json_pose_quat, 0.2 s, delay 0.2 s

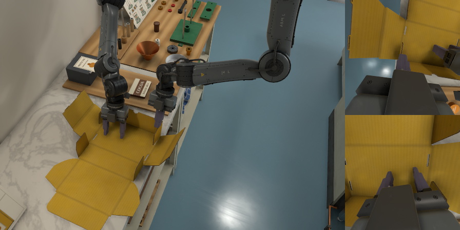R 488 -92 18, 29 12 -95, 38 -92 0, 56. L 393 53 93, 39 9 -92, 22 -97 0, 0. Base. Camera 1053 524 1078, -56 -35 -75, -57 82 5
{"right": {"position": [0.488, -0.092, 0.018], "rotation": [0.030, -0.968, -0.194, -0.156], "gripper": 0.056}, "left": {"position": [0.393, 0.053, 0.093], "rotation": [0.022, -0.972, -0.110, -0.205], "gripper": 0.000}, "base": [0.000, 0.000, 0.000]}

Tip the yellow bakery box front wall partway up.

{"right": {"position": [0.483, -0.092, 0.009], "rotation": [0.029, -0.968, -0.196, -0.153]}, "left": {"position": [0.322, 0.040, 0.091], "rotation": [0.024, -0.972, -0.110, -0.206]}}
